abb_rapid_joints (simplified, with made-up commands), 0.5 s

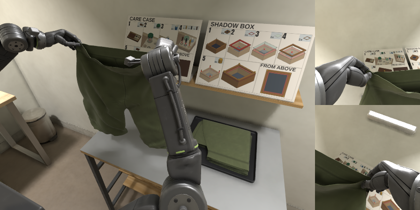R joints 121 51 -69 82 80 -61 35, 589 -240 551, 60 36 -72, 76 2 65, 0, tips 14 35 106, 19 45 106, 3 40 107, -10 38 102, -24 40 92. L joints 132 39 -86 81 85 -60 75, 586 114 551, 45 -60 -66, -89 -25 -38, 0, tips 18 -46 99, 18 -54 106, 3 -46 104, -11 -44 102, -23 -46 92. Torso joints 617. Base. Camera 71 -469 782, 72 34 -60, 40 -91 -3
T_ROB_R: MoveAbsJ [121.0,50.8,-68.7,82.2,79.9,-61.1,35.4], v10, fine, tool0;
T_ROB_R: g_MoveTo 0.0;
T_ROB_R: Set_thumb [14.3,34.8,105.6];
T_ROB_R: Set_index [18.9,44.7,106.3];
T_ROB_R: Set_middle [3.0,40.1,106.6];
T_ROB_R: Set_ring [-10.3,38.0,101.7];
T_ROB_R: Set_little [-23.6,40.2,92.1];
T_ROB_L: MoveAbsJ [132.3,38.8,-85.8,81.3,84.8,-59.8,74.7], v10, fine, tool0;
T_ROB_L: g_MoveTo 0.0;
T_ROB_L: Set_thumb [18.0,-46.3,99.0];
T_ROB_L: Set_index [17.9,-54.3,106.3];
T_ROB_L: Set_middle [3.4,-46.2,103.7];
T_ROB_L: Set_ring [-10.8,-44.1,102.2];
T_ROB_L: Set_little [-23.4,-46.0,91.9];
Set_torso [617.2];
Set_base [0.0,0.0,0.0];

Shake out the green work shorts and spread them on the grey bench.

T_ROB_R: MoveAbsJ [123.9,50.3,-67.7,82.2,80.7,-64.6,36.0], v40, fine, tool0;
T_ROB_R: Set_thumb [20.8,82.8,70.9];
T_ROB_R: Set_index [13.9,15.0,89.1];
T_ROB_R: Set_middle [4.9,24.3,95.8];
T_ROB_R: Set_ring [-10.2,38.8,102.6];
T_ROB_R: Set_little [-23.3,41.0,92.0];
T_ROB_L: MoveAbsJ [135.0,38.2,-84.6,81.1,86.1,-62.9,75.1], v40, fine, tool0;
T_ROB_L: Set_thumb [19.2,-72.0,78.3];
T_ROB_L: Set_index [16.1,-25.1,92.4];
T_ROB_L: Set_middle [4.0,-38.2,99.4];
T_ROB_L: Set_ring [-10.8,-44.0,102.2];
Set_base [0.1,0.0,0.0];
